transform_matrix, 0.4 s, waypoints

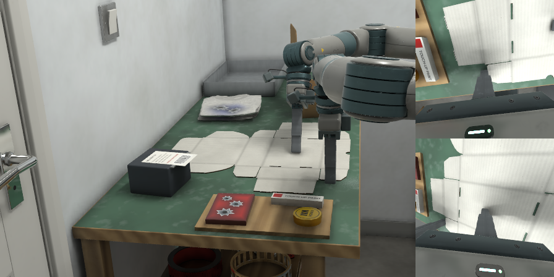R 640 -104 15, 1 41 -91, -1 -91 -41, 0. L 542 84 12, 0 0 -100, -1 -100 0, 0. Base. Camera 500 1317 543, 25 -91 -32, -97 -24 -7
right matrix: 1.000 -0.012 0.010 0.640 -0.015 -0.910 0.414 -0.104 0.004 -0.414 -0.910 0.015; gripper: 0.000
left matrix: 1.000 -0.011 -0.001 0.542 -0.011 -1.000 -0.002 0.084 0.000 0.002 -1.000 0.012; gripper: 0.000
base: 0.000 0.000 0.000

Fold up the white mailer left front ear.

right matrix: 1.000 -0.016 0.002 0.639 -0.015 -0.913 0.407 -0.103 -0.004 -0.407 -0.913 0.000
left matrix: 1.000 -0.012 -0.001 0.543 -0.012 -1.000 -0.009 0.075 -0.001 0.009 -1.000 0.039
